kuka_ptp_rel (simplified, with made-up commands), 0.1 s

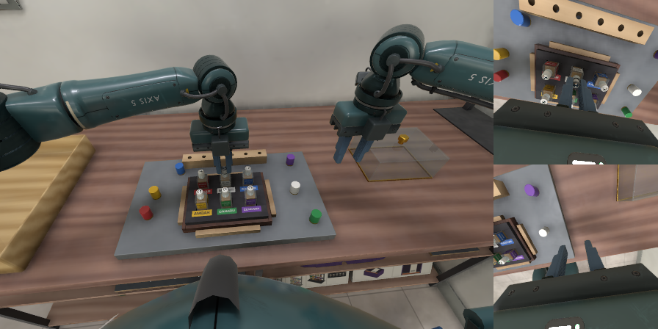R joints 97 59 -90 111 -84 94 -128, 425 -261 158, 0 0 -100, 0 -100 0, 34. L joints 89 15 -89 88 -91 91 -107, 462 9 113, 0 0 -100, -1 -100 0, 12. Torso joints 345. Base. Camera 110 -8 475, 70 -7 -71, -10 -99 0

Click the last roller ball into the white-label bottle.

L: PTP_REL {A1 -0.12, A2 0.03, A3 -0.09, A4 0.06, A5 -0.11, A6 -0.13, A7 0.04}
L: GRIP(0.0)
